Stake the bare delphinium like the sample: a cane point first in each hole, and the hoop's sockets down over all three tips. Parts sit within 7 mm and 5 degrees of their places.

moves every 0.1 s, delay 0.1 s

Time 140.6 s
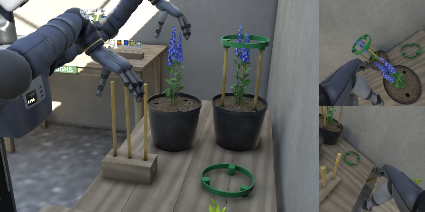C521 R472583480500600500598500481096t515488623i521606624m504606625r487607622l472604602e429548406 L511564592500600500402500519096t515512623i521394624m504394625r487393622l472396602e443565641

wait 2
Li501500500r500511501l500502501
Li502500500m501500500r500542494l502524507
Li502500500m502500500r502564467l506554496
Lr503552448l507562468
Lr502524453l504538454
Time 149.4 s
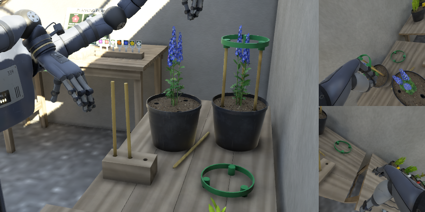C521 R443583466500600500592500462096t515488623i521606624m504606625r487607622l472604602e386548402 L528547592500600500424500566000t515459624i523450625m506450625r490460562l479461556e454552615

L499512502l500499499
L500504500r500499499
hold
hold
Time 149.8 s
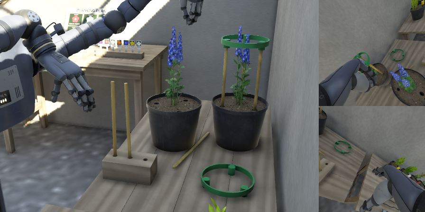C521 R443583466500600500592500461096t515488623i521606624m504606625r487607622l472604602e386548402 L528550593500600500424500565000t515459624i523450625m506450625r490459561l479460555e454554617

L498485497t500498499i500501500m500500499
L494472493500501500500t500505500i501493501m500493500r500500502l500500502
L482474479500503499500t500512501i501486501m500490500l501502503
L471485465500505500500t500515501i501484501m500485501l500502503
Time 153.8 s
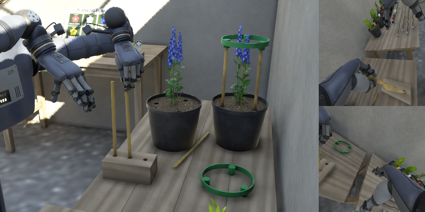C521 R443583466500600500592500462096t515488623i521606624m504606625r487607622l472604602e386548402 L473585517500600500450500587004t515461624i524441625m506444625r490460562l479461556e461569611

L501447501501497500500r500500497e502471487
L502444505501497500500r500500497l500500498
L504445511500497500500
L507449520500497500500
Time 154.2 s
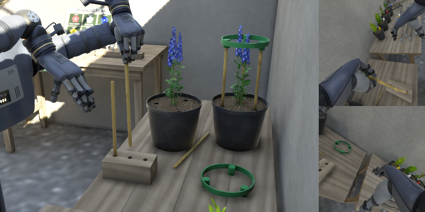C521 R443583465500600500592500461096t515488623i521606624m504606625r487607622l472604602e386548402 L474561519500600500446500584003t515461624i524442625m506444625r490460559l479460553e461557606

L510455530500497500500r500499498l500499498
L513464539500496500500
L515472545500495500500
L517482550500495500500r499499499l500499499
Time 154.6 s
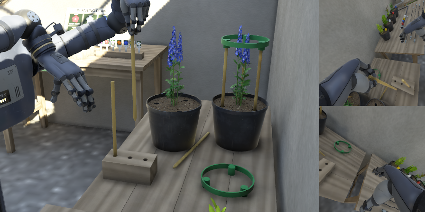C521 R443583466500600500592500462096t515488623i521606624m504606625r487607622l472604602e386548402 L479546532499600500442500582003t515461624i524442625m506444625r491459557l479459551e458553608

L518490552500495500500e486505525
L519497553501496500500e485506525
L518499554501496500500r500498499
L518500553500496500500
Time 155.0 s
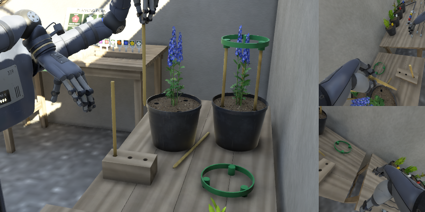C521 R443583466500600500592500462096t515488623i521606624m504606625r487607622l472604602e386548402 L488543557499600500436499577003t515461624i524442625m506444625r490458556l478459551e451556621

L518500553500497499500
L518500553501497499500
L518500553501496500500
L518499553500496500500
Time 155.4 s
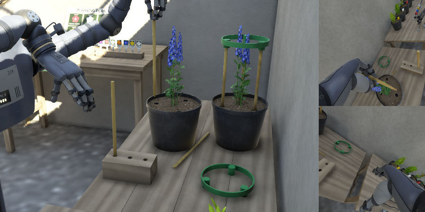C521 R443583466500600500592500462096t515488623i521606624m504606625r487607622l472604602e386548402 L495543578500600500433500574003t515461624i524442625m506444625r490457556l478459551e448559626

L519499552500496500500e491498508
L526500547501496500500
L534501537501496500500
L543502511501496500500
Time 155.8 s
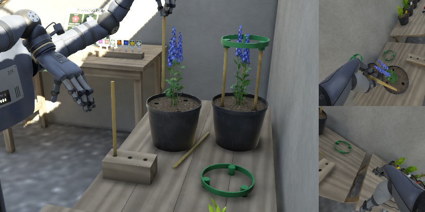C521 R443583466500600500592500462096t515488623i521606624m504606625r487607622l472604602e386548402 L505543599499600499429500570003t515461624i524442625m506444625r490457556l478459551e445558629

L549502488501496499500
L544504477501496499500
L534507477501497499500
L521514485
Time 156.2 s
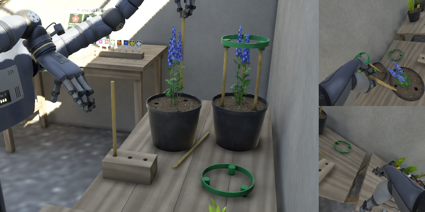C521 R443583465500600500592500461096t515488623i521606624m504606625r487607622l472604602e386548402 L525545594499600500425499566003t515461624i524442625m506444625r490457556l478459551e454551615

L510519493
L503513498
hold
hold
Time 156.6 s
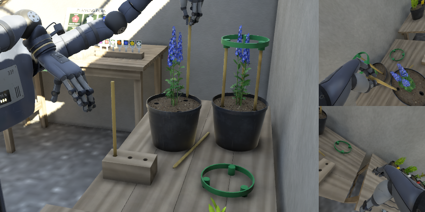C521 R443583466500600500592500462096t515488623i521606624m504606625r487607622l472604602e386548402 L528550593499600500424499565003t515461624i524442625m506444625r490457556l478459551e454555616

hold
hold
hold
L499502502499500500500
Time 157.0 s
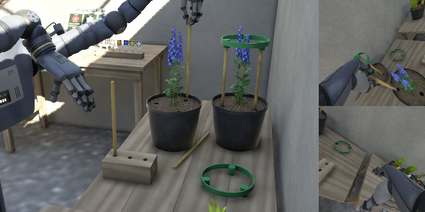C521 R443583466500600500592500462096t515488623i521606624m504606625r487607622l472604602e386548402 L528550592500600500424500566003t515461624i524442625m506444625r490457556l478459551e454555616

L498504502498500500500
L498504502497500500500
L498505502
L498512501499500501500
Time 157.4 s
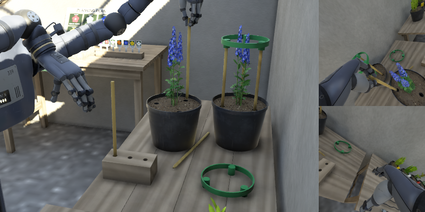C521 R443583466500600500592500462096t515488623i521606624m504606625r487607622l472604602e386548402 L527552593500600497424502566003t515461624i524442625m506444625r490457556l478459551e454557618

L499518501
L500513500
hold
Li499506498m500502499
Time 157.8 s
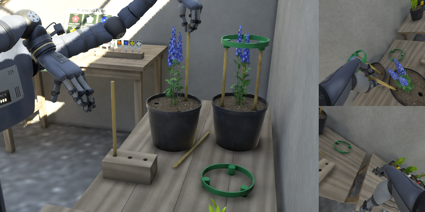C521 R443583466500600500592500462096t515488623i521606624m504606625r487607622l472604602e386548402 L527557594499600497424501566003t515461624i524442625m506444625r490457556l478459551e453561621

hold
hold
hold
L500508500e494503507
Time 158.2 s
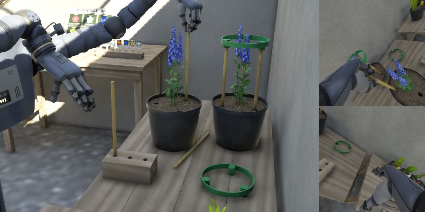C521 R443583466500600500592500461096t515488623i521606624m504606625r487607622l472604602e386548402 L527557593499600497424501566003t515461624i524442625m507444625r490457556l478459551e453561621

L499517499501500499500e493509512
L498523499502500499500
L499524499502500499500
L500522500
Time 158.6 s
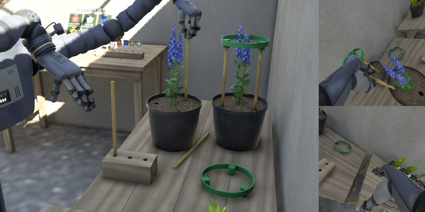C521 R443583466500600500592500462096t515488623i521606624m504606625r487607622l472604602e386548402 L526566593500600499424501565003t515461624i524442625m507443625r490457556l478459551e450566626

L500517500t501494498i499504499m500502500
L499510499t500498500i500501500m500501500
L499504500t500501500i500499500m500499500
L500502500t500502500i500498500m500498500
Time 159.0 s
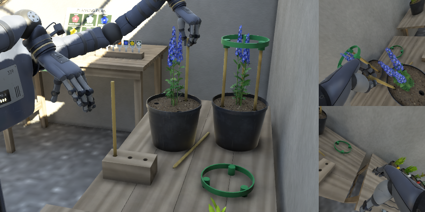C521 R443583466500600500592500462096t515488623i521606624m504606625r487607622l472604602e386548402 L526571593500600499424501565005t515462625i524441625m507443625r490457556l478459551e448568628

Lt500503500i500497500m500496500
Lt500504500i500496500m500495500
Lt500511500i500491500m500491500r500502504l500501503
Li500494500r500501504
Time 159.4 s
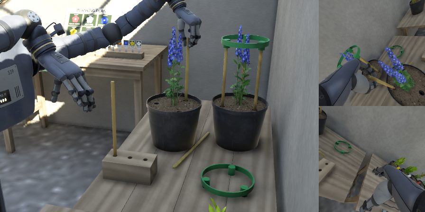C521 R443583466500600500592500462096t515488623i521606624m504606625r487607622l472604602e386548402 L527571593500600499424501565012t515465625i524437625m507439625r490457556l478459551e448569628

Lr500502507l501502506
L500499500l500501503
Lr500500504
L499499500r500500502l500500502
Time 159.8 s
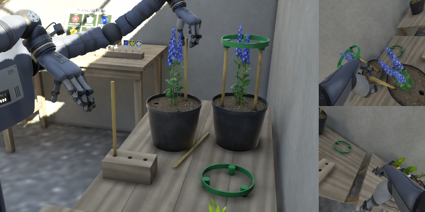C521 R443583466500600500592500462096t515488623i521606624m504606625r487607622l472604602e386548402 L526571593500600499424501565027t515474624i524432625m507432625r490459563l478461556e448568628

Lr500500502
hold
Lr500500502l500500502
L500492500
L500479500501501500500
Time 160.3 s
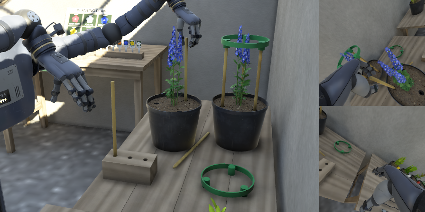C521 R443583466500600500592500462096t515488623i521606624m504606625r487607622l472604602e386548402 L526571593500600499424501565027t515474624i524432625m507432625r490459565l478461558e448568628

L500464499501502500500l501500501
L500452499500503500500
L495449495500503500500
L488453486500504500500
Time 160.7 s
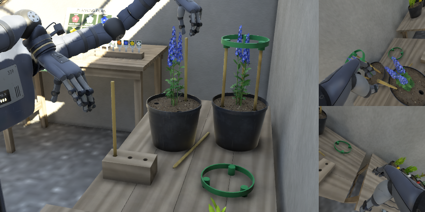C521 R443583466500600500592500461096t515488623i521606624m504606625r487607622l472604602e386548402 L526557593500600499426501567027t515474624i524432625m507432625r490459566l479461560e453561621

L479466476500504500500e500481490
L471484466501504500500e496498504
L466499461501504500500
L465508459500505500500
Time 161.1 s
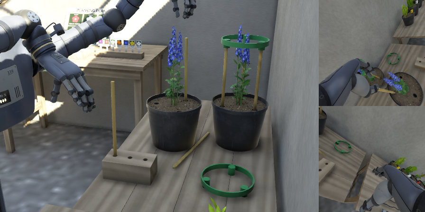C521 R443583466500600500592500462096t515488623i521606624m504606625r487607622l472604602e386548402 L516542581500600500431500572027t515474624i524432625m507432625r490459566l479461560e453554618

L465513460499505500500
L465515460499505501500
L464516460499505501500e497509507
L465516460499505501500
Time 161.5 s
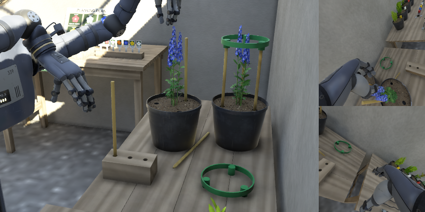C521 R443583466500600500592500462096t515488623i521606624m504606625r487607622l472604602e386548402 L501547564501600500436500577027t515474624i524432625m507432625r490459566l479461560e452560621

L465516460499505501500
L465517460500505501500
L465517460500504500500
L465516460499504500500
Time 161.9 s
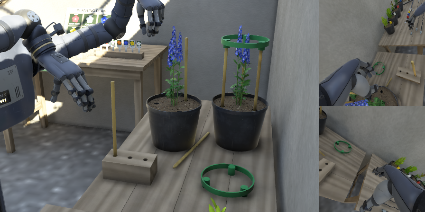C521 R443583466500600500592500462096t515488623i521606624m504606625r487607622l472604602e386548402 L488554549500600500441500581027t515474624i524432625m507432625r490459566l479461560e453561621

L465516460499505501500e507498490
L465516461500505501500e508495487
L467520463500505500500
L471529466500504500500
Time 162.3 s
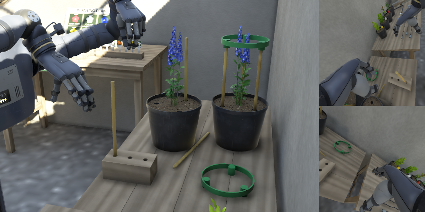C521 R443583466500600500592500461096t515488623i521606624m504606625r487607622l472604602e386548402 L471562530501600500447500585027t515474624i524432625m507432625r490459566l479461560e457561615

L478534475499503501500
L488536486
L495528495
L499513500500500500500
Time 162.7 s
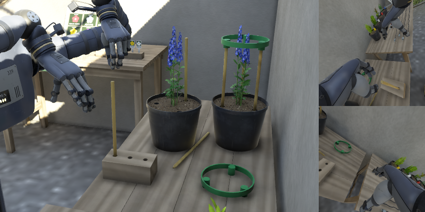C521 R443583465500600500592500462096t515488623i521606624m504606625r487607622l472604602e386548402 L463574521500600500451500587027t515474624i524432625m507432625r490459566l479461560e459564613

L500502500
hold
hold
hold
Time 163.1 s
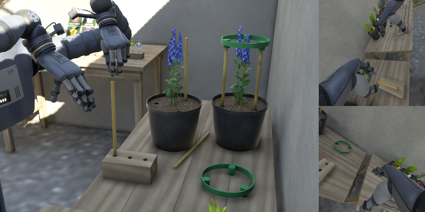C521 R443583466500600500592500462096t515488623i521606624m504606625r487607622l472604602e386548402 L462578521500600500451500587027t515474624i524432625m507432625r490459566l479461560e459566614

hold
L500500501
hold
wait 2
L499508500
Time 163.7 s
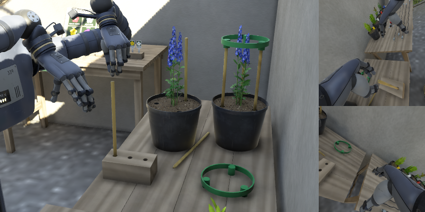C521 R443583466500600500592500462096t515488623i521606624m504606625r487607622l472604602e386548402 L463578521500600500451500587027t515474624i524432625m507432625r490459566l479461560e459566614

L499516500t500495500i499504500m500504500
L499522500i499505500m500505500
L499524500t500495500i500505500
L500522500t500495500i500505500m500505500
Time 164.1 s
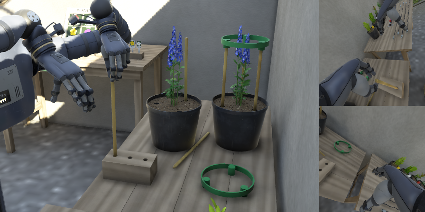C521 R443583466500600500592500462096t515488623i521606624m504606625r487607622l472604602e386548402 L462585521500600500451500587019t515470624i523436625m507436625r490459566l479461560e458570616

L500517499t500495500i500505500m500505500
L499511499t500495500i500505500m500505500
L499505500t500495500i500505500m500505500
Lt500495500i500505500m500505500
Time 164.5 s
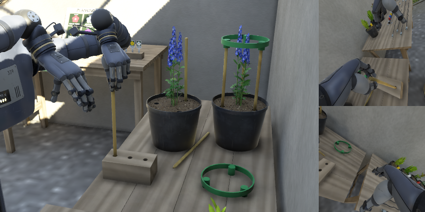C521 R443583466500600500592500462096t515488623i521606624m504606625r487607622l472604602e386548402 L462591521500600500451500587009t515465625i524441625m507441625r490459566l479461560e458572617

L500500500t500500499i500506500m500505500
Lt500496498i499502499m500501499r500501499
Lt501491497i499503498m499502498r500500497l500500498
Lt501488496i499501498
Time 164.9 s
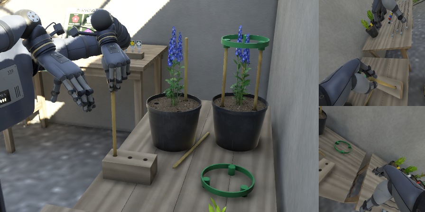C521 R443583466500600500592500462096t515488623i521606624m504606625r487607622l472604602e386548402 L462592521500600500451500587005t515465625i524445626m507445626r490459566l479461560e457572617

Lt501490497i499503498m500503498r500500497l501500497
L499492500500499500500t501492498i499505499r500500497e500494500
L497478499500498500500t501493498i499506498r500500497l501500497e502485493
L497462498500496500500r500500497
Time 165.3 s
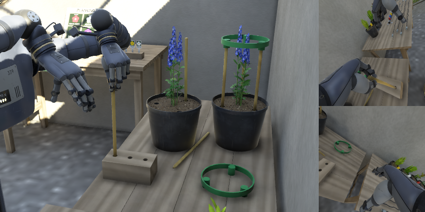C521 R443583466500600500592500462096t515488623i521606624m504606625r487607622l472604602e386548402 L462591521500600500450500587003t515462624i524443625m506444625r490460563l479461557e457571617

L499451499500495500500
L505446504500494500500r500500497l500500498
L512447509500494500500
L521454516500492500500
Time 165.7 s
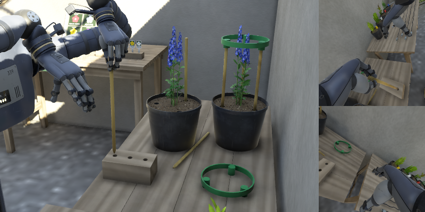C521 R443583465500600500592500461096t515488623i521606624m504606625r487607622l472604602e386548402 L462571521500600500444500583003t515462624i524444625m507444625r490460560l479461554e459562612

L530464524500490500500r499499498l500499498
L537473529501490500500e493492508
L541480532501490500500
L543483533500491499500
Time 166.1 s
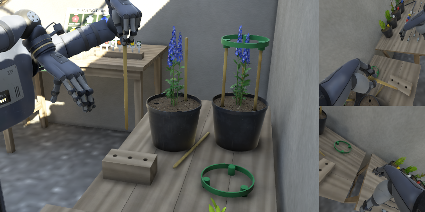C521 R443583466500600500592500462096t515488623i521606624m504606625r487607622l472604602e386548402 L474555530500600500434500575003t515462624i524444625m507444625r490459557l479460552e458556612

L543485532500492499500r500498499l500499499
L543485532500491499500
L543485532500490500500
L543488532500491500500
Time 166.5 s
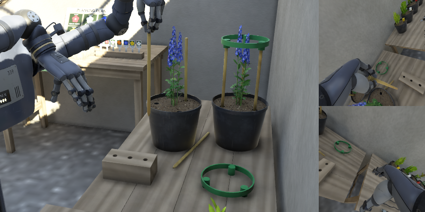C521 R443583466500600500592500462096t515488623i521606624m504606625r487607622l472604602e386548402 L493548544500600499424500565003t515462624i524444625m507444625r490458556l478459551e456556614

L544491531501492499500e499493497
L543497528501492499500
L538502524500493499500
L527510517500495499500
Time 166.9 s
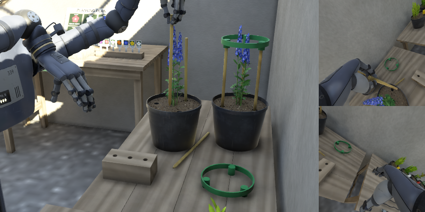C521 R443583466500600500592500461096t515488623i521606624m504606625r487607622l472604602e386548402 L512544558499600500417500555003t515462624i524444625m507444625r490457556l478459551e456553612

L515517509
L506516503
L501508500
hold
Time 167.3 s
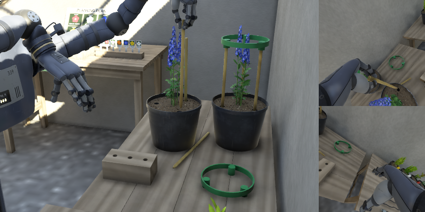C521 R443583466500600500592500462096t515488623i521606624m504606625r487607622l472604602e386548402 L520550563500600500414500551003t515462624i524444625m507444625r490457556l478459551e456556613

hold
hold
hold
L497503502
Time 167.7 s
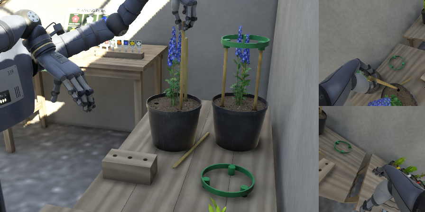C521 R443583466500600500592500462096t515488623i521606624m504606625r487607622l472604602e386548402 L520550562500600500414500551003t515462624i524444625m507444625r490457556l478459551e456556614

L494507503
L495510502
L498512501
L500512500
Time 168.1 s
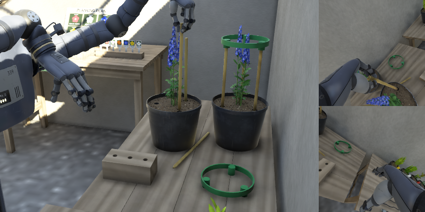C521 R443583466500600500592500462096t515488623i521606624m504606625r487607622l472604602e386548402 L518553563500600500414500551003t515462624i524444625m507444625r490457556l478459551e455559617

L501510500
L500506500
hold
hold
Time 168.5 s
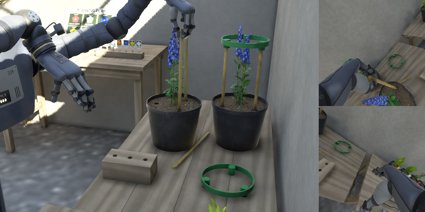C521 R443583466500600500592500462096t515488623i521606624m504606625r487607622l472604602e386548402 L518557563500600500414500551003t515462624i524444625m507444625r490457556l478459551e455561618

hold
L500508499502499500500
L500517498504499501500
L500523498505500502500
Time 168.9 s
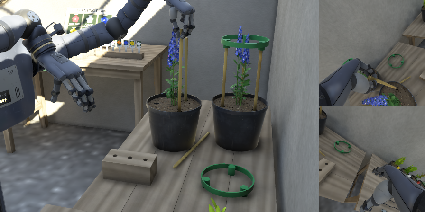C521 R443583466500600500592500462096t515488623i521606624m504606625r487607622l472604602e386548402 L518558563500600501414500551003t515462624i524444625m507444625r490457556l478459551e455561618

L500524498504501501500
L500521498503500501500e497504505
L500516500t502494499i499504499m500502500
L500509501500500500500t501498500i500501500m500501500
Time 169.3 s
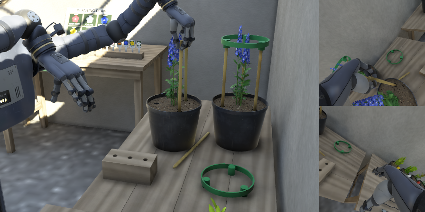C521 R443583466500600500592500462096t515488623i521606624m504606625r487607622l472604602e386548403 L518569563498600507414495551003t515462624i524444625m507444625r490457556l478459551e454564620

L500505500t500501500i500499500m500499500
Lt500502500i500498500m500498500
Lt500503500i500497500m500496500
Lt500504500i500496500m500495500
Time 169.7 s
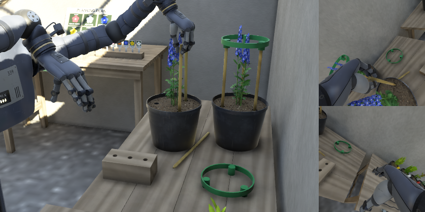C521 R443583466500600500592500462096t515488623i521606624m504606625r487607622l472604602e386548403 L518571563498600507414495551006t515464625i525442625m507443625r490457556l478459551e454565621

L499500500t500509500i500491500m500490500r500500503l500500503
Lm500492500r500501504l500501503
Li499494500r500502507l501502506
Lr500501504l500501504
